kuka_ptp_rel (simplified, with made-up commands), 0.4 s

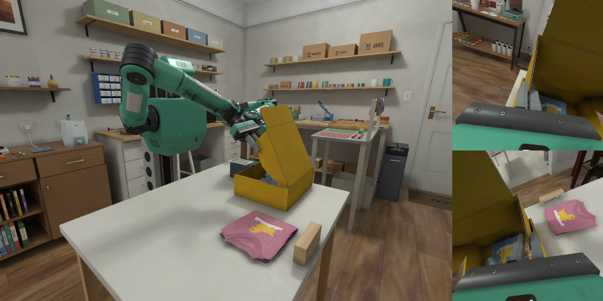R joints 124 22 -120 114 -121 70 113, 645 -74 212, 77 -8 -63, -18 -98 -9, 13. L joints 99 44 -101 126 24 -84 -80, 639 177 201, 92 10 -39, 13 -99 6, 2. Torso joints 533. Base. Camera 1035 -760 401, -61 76 -25, 78 63 0

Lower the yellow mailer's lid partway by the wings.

R: PTP_REL {A1 -1.38, A2 -1.24, A3 -2.87, A4 5.29, A5 -11.27, A6 4.36, A7 10.52}
R: GRIP(13.0)
L: PTP_REL {A1 -2.75, A2 -0.10, A3 -4.51, A4 3.09, A5 -12.99, A6 -3.35, A7 5.68}
L: GRIP(0.0)
SET_torso({t1 -1.4})
